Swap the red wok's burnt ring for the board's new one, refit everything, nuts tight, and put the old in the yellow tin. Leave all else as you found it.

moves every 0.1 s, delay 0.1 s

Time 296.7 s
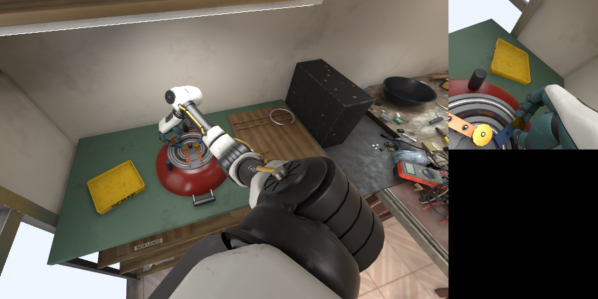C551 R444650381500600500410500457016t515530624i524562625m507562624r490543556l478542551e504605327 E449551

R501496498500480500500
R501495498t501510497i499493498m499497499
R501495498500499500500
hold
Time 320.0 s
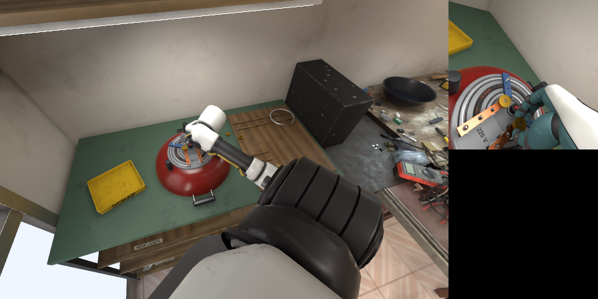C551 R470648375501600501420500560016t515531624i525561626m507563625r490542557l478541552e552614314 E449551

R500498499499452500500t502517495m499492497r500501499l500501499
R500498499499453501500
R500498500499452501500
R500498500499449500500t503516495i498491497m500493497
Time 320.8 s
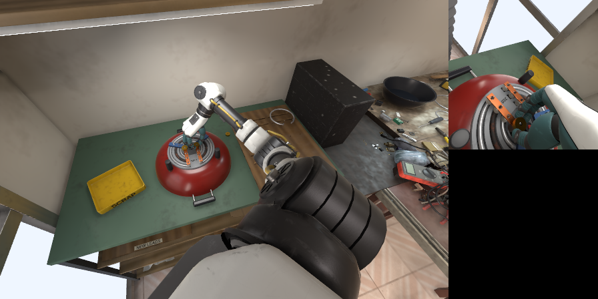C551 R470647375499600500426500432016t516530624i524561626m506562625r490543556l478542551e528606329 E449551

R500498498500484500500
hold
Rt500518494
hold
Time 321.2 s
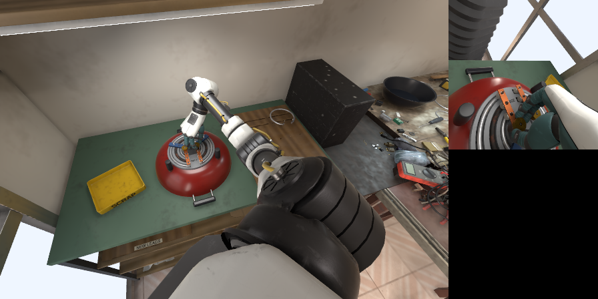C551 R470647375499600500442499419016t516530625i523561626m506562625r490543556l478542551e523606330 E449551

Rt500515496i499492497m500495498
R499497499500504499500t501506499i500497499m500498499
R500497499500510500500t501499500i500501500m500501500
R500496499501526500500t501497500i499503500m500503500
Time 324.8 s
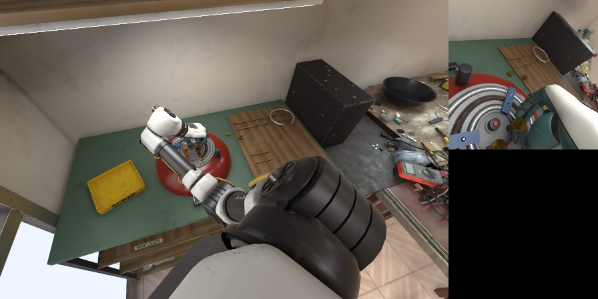C551 R471647375500600500574500568017t516531624i523563625m506563626r490540565l479539558e502624299 E449551

R501498499500456500500t500512497r500500497l501500497
R501498499500447500500t500513497i499496499r500500497
R501498499500445500500t500514496i499494499m500493498r500500497l500500498
R500498499501445500500t500516495i499493498m500492497r500500497l500500498
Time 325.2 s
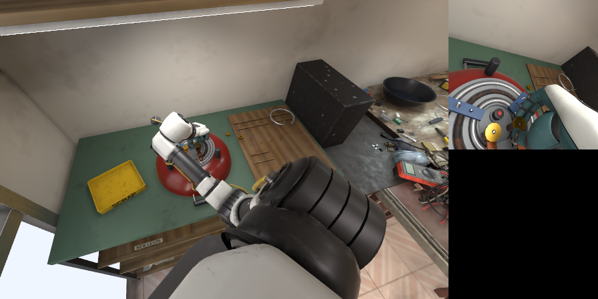C551 R471648375501600499521501598017t516531624i523563625m506563625r490540561l479539555e519629297 E449551

R500498499501445501500t500517495l500500498
R500498499500446501500r500501497l500501498
R499498499500446500500
R499498499500446500500
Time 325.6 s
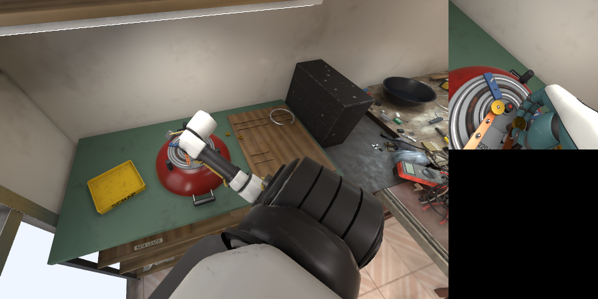C551 R471647375501600500448500585016t517532624i523563625m507563625r490540558l479540552e544622306 E449551

R499498499499447501500t499516494r500501499l500501499
R499499499499450501500
R499498499499451501500
R499498499499451500500t500516495m499491496r499501499
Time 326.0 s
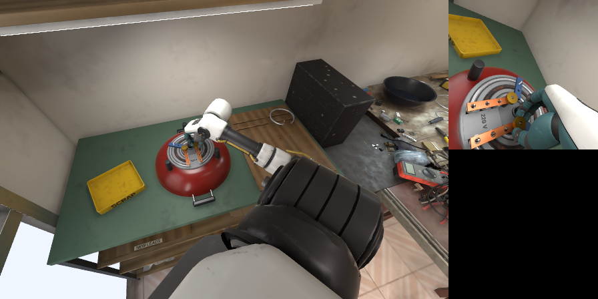C551 R470648375501600501404500529016t515532624i523563625m507564625r490541557l478541551e554608320 E449551

R499498499499451500500
R499498499500450500500
R499498499500447501500t500513496i500495499m500493497r500501500
R499498498500449501500t500512497i500496499
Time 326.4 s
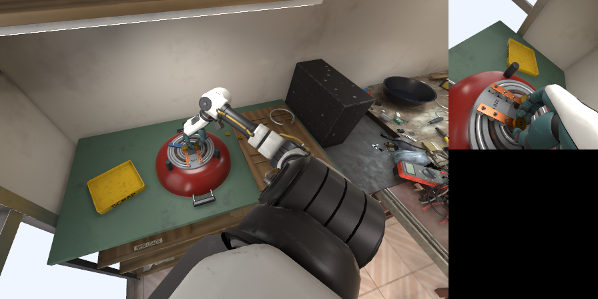C551 R470647375500600501408501462016t515532624i523563625m506563625r490542556l478541551e539607327 E449551

R499498498499456500500t500513496i499495498
R499498498500469500500t500516495i499494498m500492497
R499498497500485499500t500517495
R500498497
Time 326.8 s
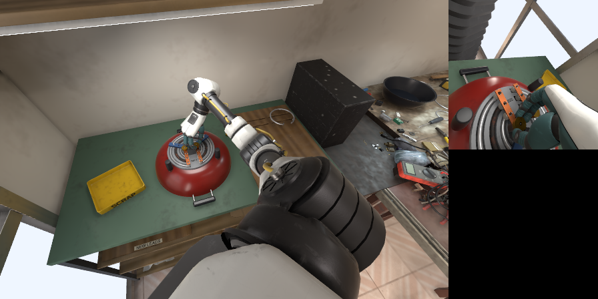C551 R470647375499600500440499420016t515531624i524562624m506563625r490543556l478541551e523606329 E449551

hold
R500498498500500500500
hold
hold
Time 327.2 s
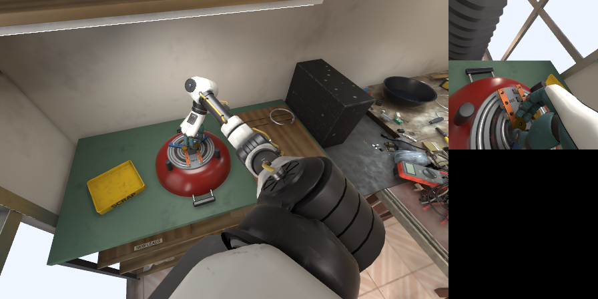C551 R470647375499600499442499419016t515531624i524562624m506563625r490543556l478541551e523606330 E449551

R500498498501505500500t500514496i499496499m500494497
R500497498501512500500t500505499i500499500m500498499
R500496498501528499500t500499500i500501500m500501500
R500496498500544499500t500497500i500503500m500503500
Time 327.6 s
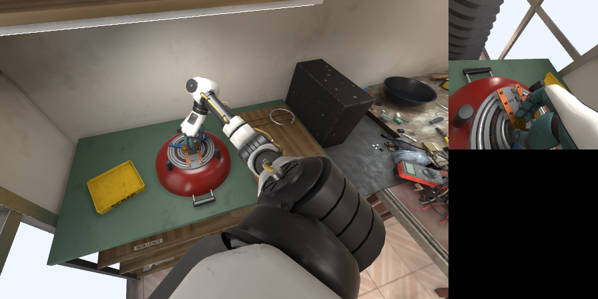C551 R470647375499600500433500425018t514530625i524562625m506563625r490543556l478541551e529606329 E449551

R500496498500552500500t501496500i500504500m500505500
R501496498500553501500
R500496499501550501500t501498500i500501500m500502500r500500501l500500501
R499496499501548501500i500501500r500499502l500500503
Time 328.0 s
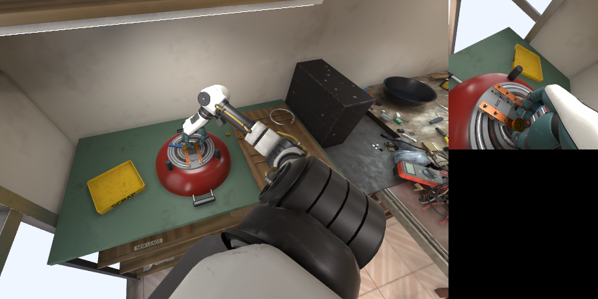C551 R470646375501600500401501486026t515526625i524567625m506568625r490543556l478541551e551606324 E449551

R498497499501548500500r500498506l500499503
R498498499500549500500r500499504l501498505
R499499499500551500500i500501501l500499503
R500499499501553500500r500500502l500500503
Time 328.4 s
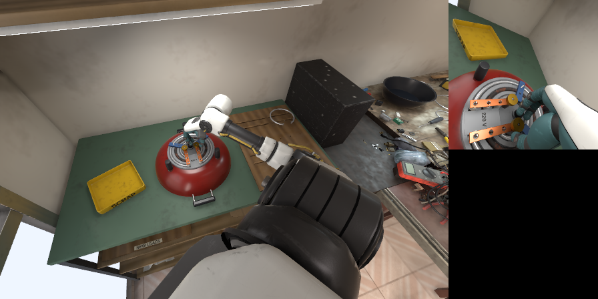C551 R470645375500600500414500551027t515525625i524567625m506568625r490541561l478540556e552614314 E449551

R500500499501556500500m501501500l500500502
R499500499500557499500r500500502
R499501499500557499500r500500502l501500501
R499501499500556499500r500500502l501500501
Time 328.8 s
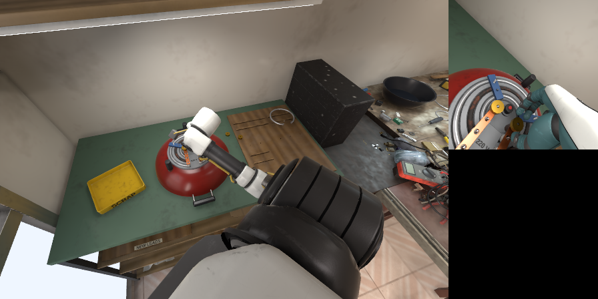C551 R470645375499600500473500596028t515525625i524568626m507568625r490541564l478540558e528628299 E449551

R499502499499556498500
R499502499499556498500r500499501l500499501
R499501499500554499500r500499501
R499501498500545499500
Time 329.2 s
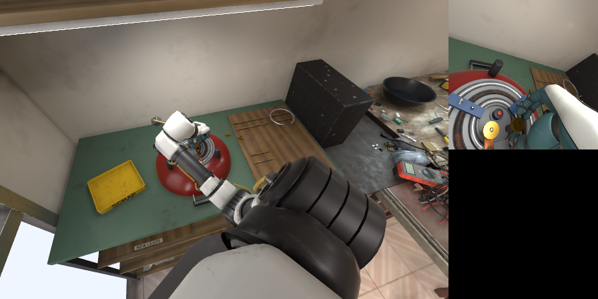C551 R471647375499600500549500587028t515525625i524568626m507569625r490540565l479539560e506626298 E449551

R499500498500534499500
R500499498499519499500
hold
hold
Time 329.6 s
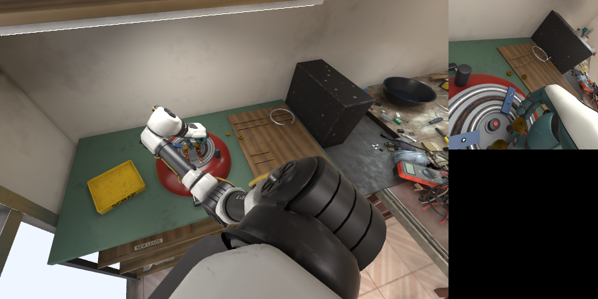C551 R471647375500600500579500561028t515525625i524568626m507569625r490540566l478539560e499623301 E449551

hold
Rt500506500i500493500m500496501
hold
R500499499t500506500i500493500m500495500
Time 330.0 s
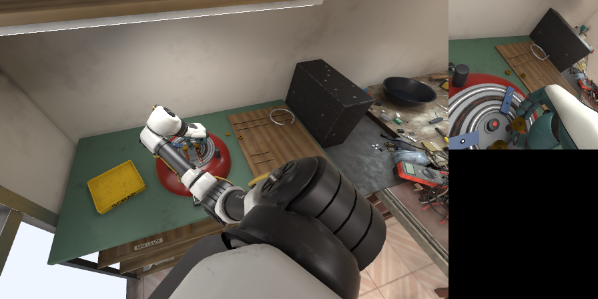C551 R471647375500600499579500561021t515529625i524564626m507566626r490540566l478539560e499623301 E449551

R500499499500499500500t500500499i499498499m500494499
R500499499500498500500t500507498i499495498m499497499
R500499498500496500500t501514496i498492497m499496498r500500497l501500497
R500498498501492500500t502517495i499491497m499495497
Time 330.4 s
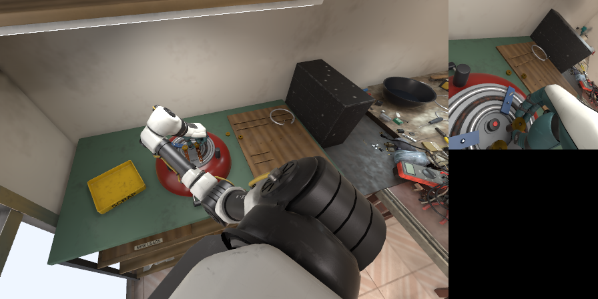C551 R471647375500600499578500563017t515530624i524562626m506562625r490540565l479539559e500623300 E449551

R500498498501485500500t502513496i499492498m500497498r500500497
R501498499500470500500t501512497r500500497l501501497
R501498499500456500500
R501498499500447500500r500500497l500500498
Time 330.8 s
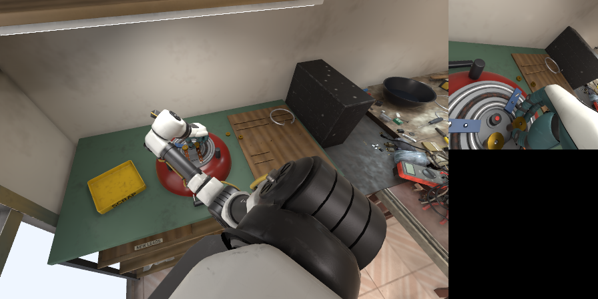C551 R471647375500600499548500588016t516531624i525562626m506562624r490540561l479540555e508627297 E449551

R501498499500445500500t500513496i498492498m500496499r500500497l500500498
R501498499500445500500t500515495i498491497m500495498l500500498
R500498499501445501500t500517495i498490497r500501498l500501498
R500498499500445501500m500495498
